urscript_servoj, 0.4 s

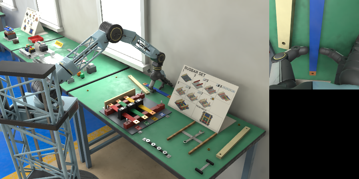R joints 39 58 1 73 -2 50 -1, 700 -511 3, -1 0 -100, 81 -59 -1, 33, tips 0 -29 158, 30 125 157, 0 27 159, -30 125 157. Torso joints 481. Base. Camera -1123 -823 1066, 84 23 -49, 24 -97 -4
servoj([0.6857, 1.0097, 0.0235, 1.2770, -0.0317, 0.8644, -0.0227])
rq_move(200)
set_thumb([0.000, -0.029, 0.158])
set_index([0.030, 0.125, 0.157])
set_middle([0.000, 0.027, 0.159])
set_ring([-0.030, 0.125, 0.157])
set_torso([0.481])
set_base([0.000, 0.000, 0.0000])

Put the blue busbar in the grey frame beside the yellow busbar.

servoj([0.6860, 1.0078, 0.0232, 1.2766, -0.0314, 0.8682, -0.0233])
rq_move(225)
set_thumb([0.000, -0.020, 0.158])
set_middle([0.000, 0.018, 0.160])
set_base([0.000, 0.000, -0.0001])
